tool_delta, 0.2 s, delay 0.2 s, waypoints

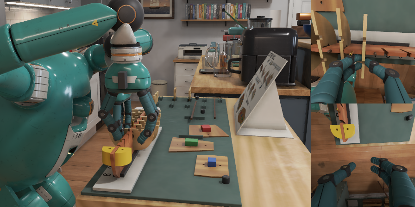R -53 218 660, 2 100 0, 99 -2 -16, 34, tips 0 -26 145, 12 25 146, -12 25 147. L -96 291 912, 1 100 4, -17 4 -99, 2, tips 0 11 145, 12 -9 146, -12 -9 146. Base. Camera 384, 0 23 97, 100 0 0

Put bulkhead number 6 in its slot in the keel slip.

R500500500500500500499t500500500i500500500m500500499 L501500500500500500514t500507500i500493500m500493500 B500499500
